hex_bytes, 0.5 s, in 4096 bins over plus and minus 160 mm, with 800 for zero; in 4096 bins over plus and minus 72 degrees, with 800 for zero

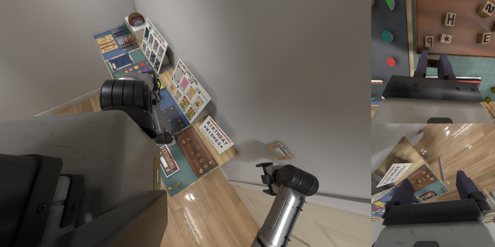R 355 607 -18, 0 100 0, 9 0 -100, 94. L -74 882 232, 38 91 19, 43 1 -90, 25. Base. Head 85 68. Camera 1776, 0 93 38, 100 0 0

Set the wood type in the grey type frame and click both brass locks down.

8008008008008008000003A79625F9569808D93CC8800800800800800
